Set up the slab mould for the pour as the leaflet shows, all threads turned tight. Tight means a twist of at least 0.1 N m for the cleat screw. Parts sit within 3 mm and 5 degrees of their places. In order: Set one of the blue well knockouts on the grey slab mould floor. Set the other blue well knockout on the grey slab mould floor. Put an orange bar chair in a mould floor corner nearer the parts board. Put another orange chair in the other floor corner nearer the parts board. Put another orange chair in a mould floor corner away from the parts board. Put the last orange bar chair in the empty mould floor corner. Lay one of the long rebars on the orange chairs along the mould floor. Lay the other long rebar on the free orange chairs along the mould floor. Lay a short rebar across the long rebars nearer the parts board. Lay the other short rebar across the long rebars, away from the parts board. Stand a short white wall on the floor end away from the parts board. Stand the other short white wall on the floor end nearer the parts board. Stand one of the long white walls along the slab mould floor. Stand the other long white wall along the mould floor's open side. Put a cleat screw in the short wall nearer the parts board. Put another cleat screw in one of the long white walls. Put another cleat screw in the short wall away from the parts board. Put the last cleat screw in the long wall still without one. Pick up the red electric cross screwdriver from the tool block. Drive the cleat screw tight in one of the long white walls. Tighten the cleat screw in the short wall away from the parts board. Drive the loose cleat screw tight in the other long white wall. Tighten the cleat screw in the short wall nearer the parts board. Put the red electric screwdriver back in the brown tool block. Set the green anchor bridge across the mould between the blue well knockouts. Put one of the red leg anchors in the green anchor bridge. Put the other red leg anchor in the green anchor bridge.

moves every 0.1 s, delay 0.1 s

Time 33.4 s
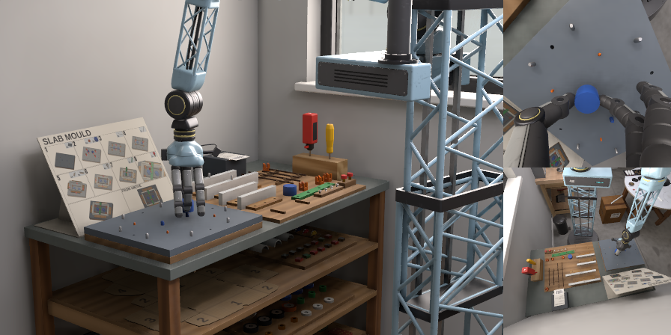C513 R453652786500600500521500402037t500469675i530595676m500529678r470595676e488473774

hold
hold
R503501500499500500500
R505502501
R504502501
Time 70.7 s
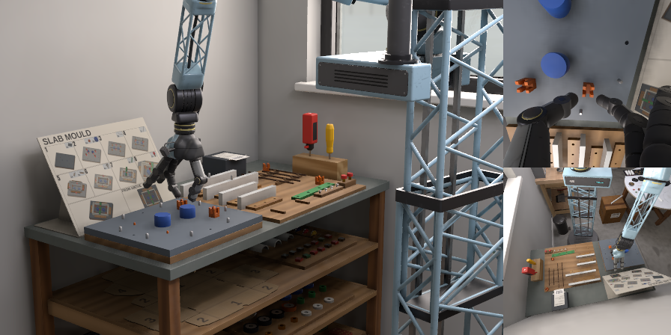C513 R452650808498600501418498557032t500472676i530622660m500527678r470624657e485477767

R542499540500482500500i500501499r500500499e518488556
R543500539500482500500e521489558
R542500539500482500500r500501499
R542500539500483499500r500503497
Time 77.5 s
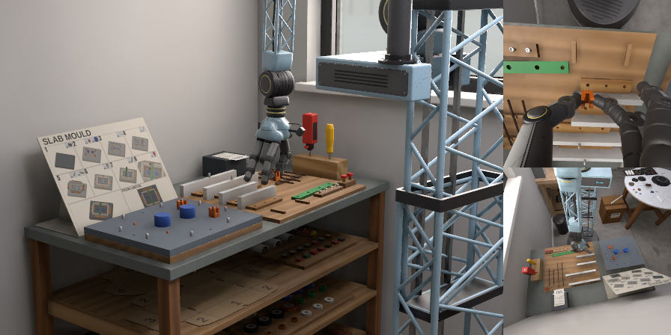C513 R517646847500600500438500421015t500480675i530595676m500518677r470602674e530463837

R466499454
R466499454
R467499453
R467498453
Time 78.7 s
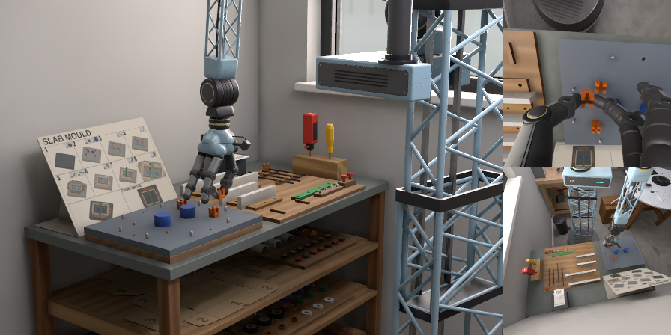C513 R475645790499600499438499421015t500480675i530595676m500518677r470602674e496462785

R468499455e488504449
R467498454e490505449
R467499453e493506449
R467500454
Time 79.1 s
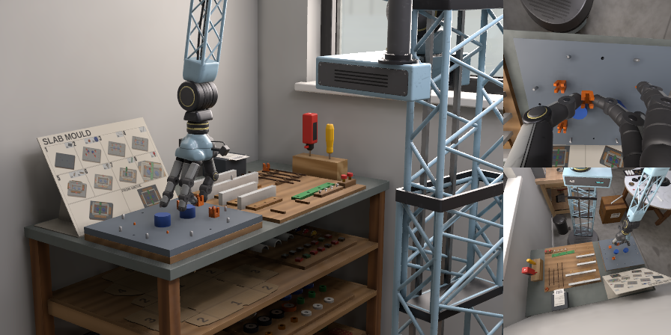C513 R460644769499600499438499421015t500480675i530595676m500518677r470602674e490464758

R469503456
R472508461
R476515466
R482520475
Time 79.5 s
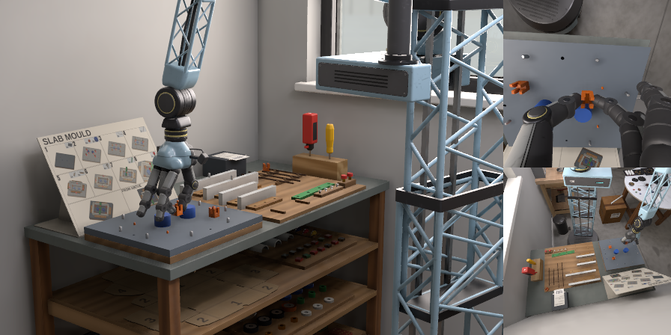C513 R449647754499600499438499421015t500480675i530595676m500518677r470602674e488468744

R488520483
R494513492
R498505497
hold
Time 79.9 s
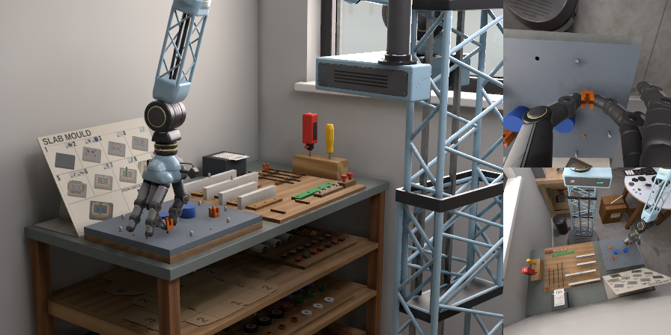C513 R444653748499600499438499421015t500480675i530595676m500518677r470602674e485476737

hold
R500499500500501500500
hold
R501501500
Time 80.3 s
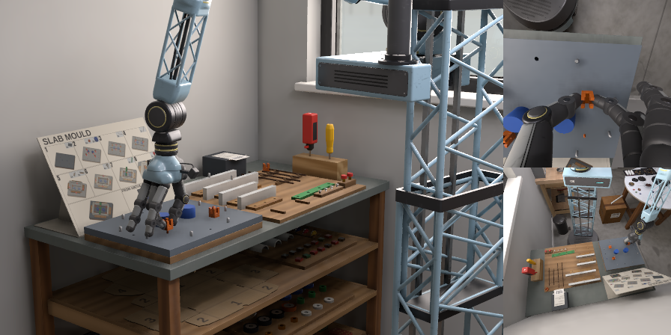C513 R444653748499600499438499422015t500480675i530595676m500518677r470602674e485477737

R501504501500499501500
R501507501
R500507501499500501500
R500506500t500516494r500506496
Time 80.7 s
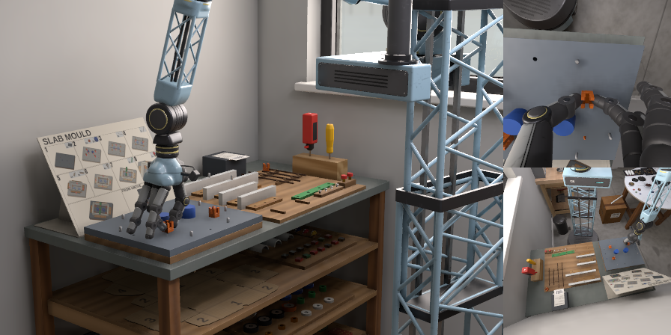C513 R445655748498600499438498421015t500480675i530595676m500518677r470602674e485478738

hold
hold
hold
hold
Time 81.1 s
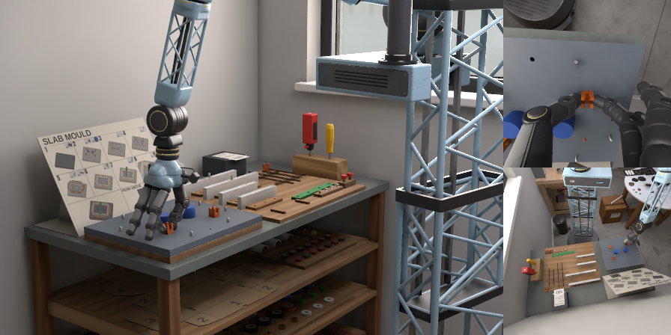C513 R444656748498600499438497422015t500480675i530595676m500518677r470602674e484479740

Rt500508497m500487495r500503498
Rt500499500m500499500r500501500
Rm500501500
Rt500499500
hold
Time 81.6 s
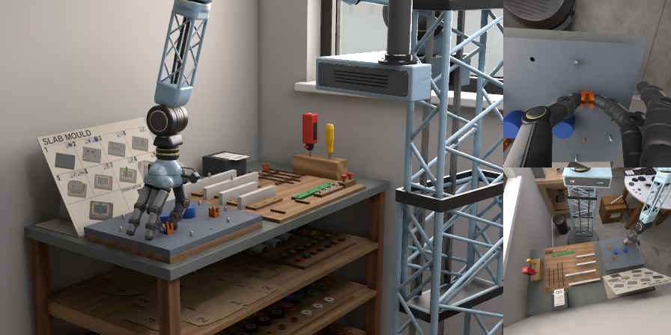C513 R444656748498600499438497422018t500478675i530595676m500520678r470602674e484479740

Rt500499500i500502499m500501500
Rt500495500i500505498m500504500r500503498
Rm500505500
Ri500508496m500503500r500506496
Ri500516491r500512491
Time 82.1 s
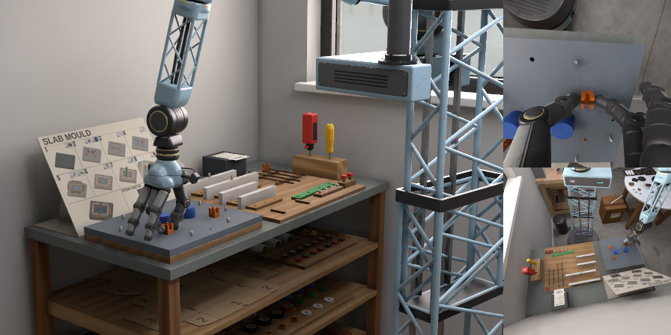C513 R444657748498600499438497422026t500474675i530599674m500524678r470605672e484479740

Ri500516490r500513491
Ri500515489r500513490
Ri500511491r500509493
Ri500508493r500506495
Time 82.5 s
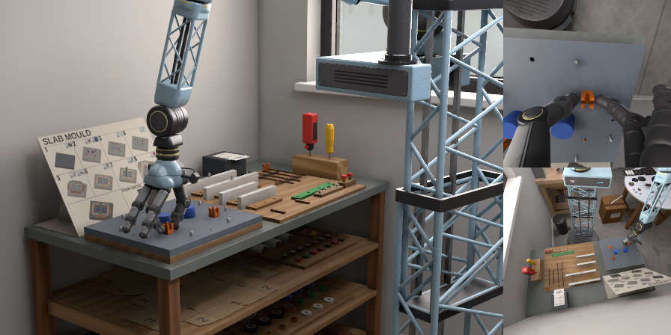C513 R444657748498600499438497422028t500473675i530617663m500524678r470620661e484479740

Ri500505496m500501500
R501492502i500503498
R501479503r500501499
R504473514500498500500
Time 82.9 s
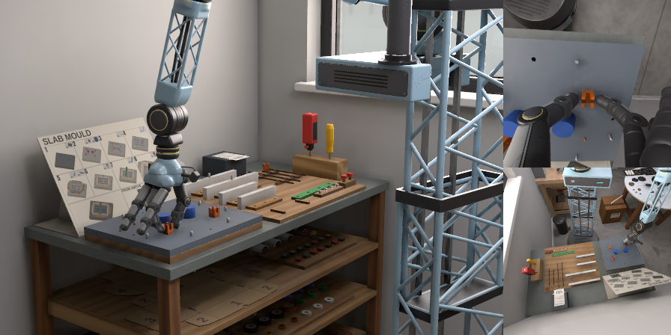C513 R445655749498600499438497422029t500473675i530625657m500525678r470624658e484478740

R509479530501496500500t500500501e506480520
R514489546501495500500e503487535
R516496553500494500500r500502498e502492546
R518499555500494500500
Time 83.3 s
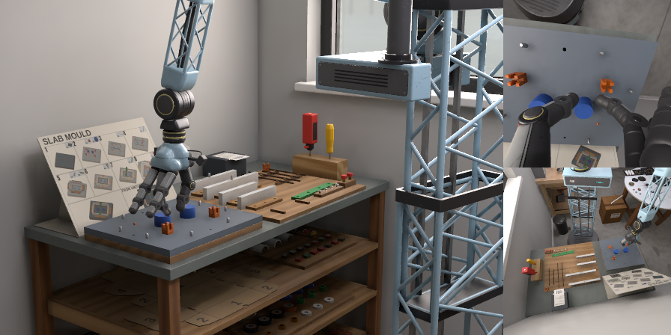C513 R449647762498600499442498418029t500473676i530625657m500525678r470623659e487470748

R519499556500494500500
R519499556500494499500
R518500556500494499500
R518500556500494500500
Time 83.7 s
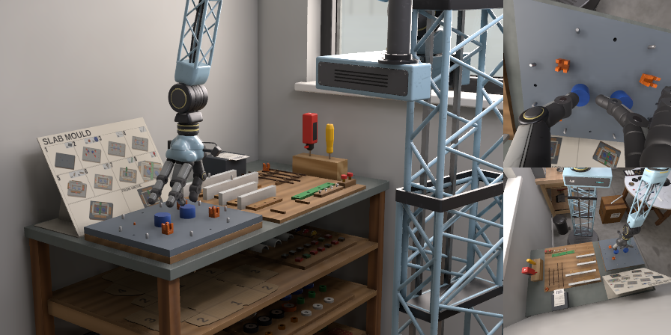C513 R456647784498600499450498413029t500473676i530625657m500525678r470623659e489468769

R518500556500494500500
R518499556501494500500
R518500556501494500500e514501541
R518500555500494500500e516501541
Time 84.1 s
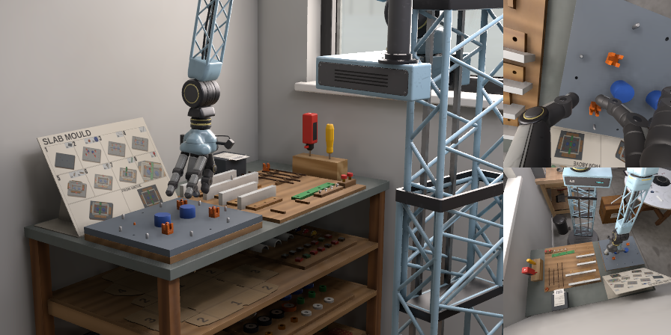C513 R464647807498600499458498409029t500473676i530625657m500525678r470623659e494467790

R518500556500494500500e517502541
R518499556501494500500e519502540
R518499556501494500500e520503539
R519500555500494500500
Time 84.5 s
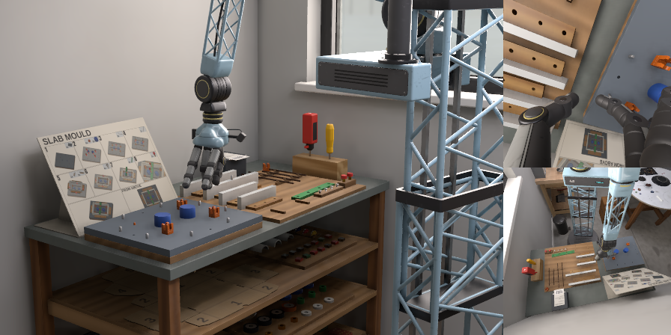C513 R471647830498600499467499406029t500473676i530625657m500525678r470623659e501468807

R518499556500494500500
R519499556501494500500
R517499556501494500500
R518500555501494500500
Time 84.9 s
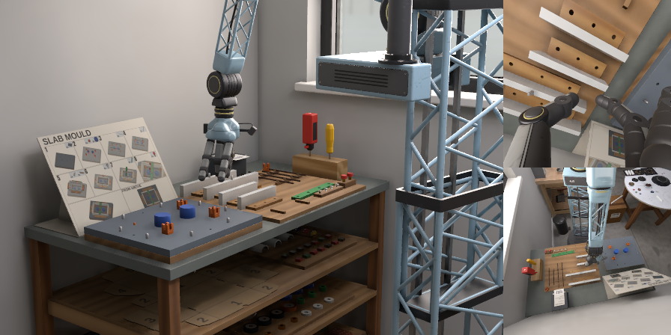C513 R479647853499600499475499403029t500473676i530625657m500525678r470623659e511470823

R518500556501494500500e522509530
R519500556500494500500e522511529
R518499555500494500500e524511529
R518499555501494500500
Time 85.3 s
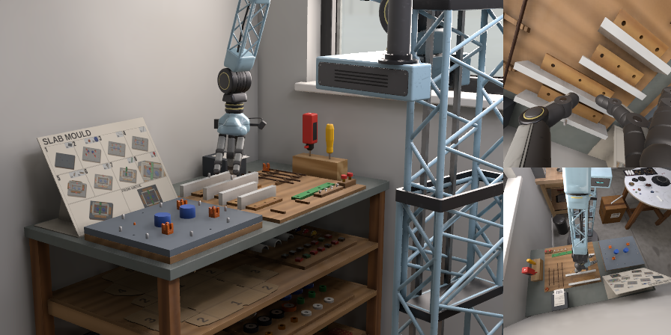C513 R486647875499600499484499401029t500473676i530625657m500525678r470623659e521474836

R519499556501494500500
R519500555501494500500
R518499555501494500500
R518500555501494500500
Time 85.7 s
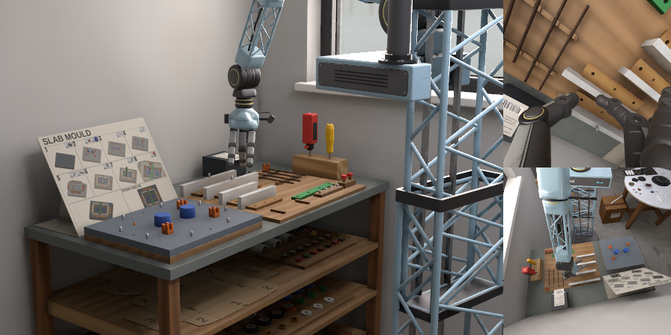C513 R494647898500600499493499400029t500473676i530625657m500525678r470623659e532479848

R519499556501494500500e522520522
R519500555501494500500e521523521
R518499555501494500500e521525520
R519500555501494500500e522527519
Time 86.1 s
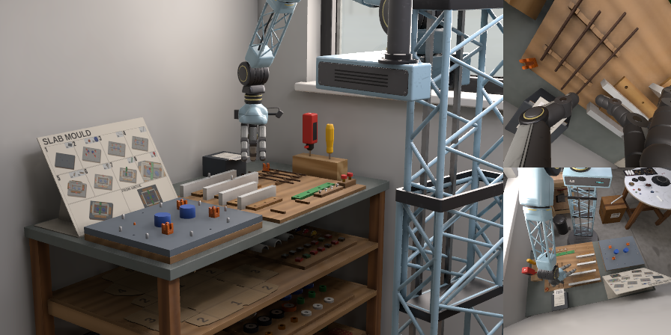C513 R501646920500600499502499400029t500473676i530625657m500525678r470623659e541488857

R519500556501494500500e521531518
R518502554501494500500e519535516
R517505551501495500500
R515510542501496500500
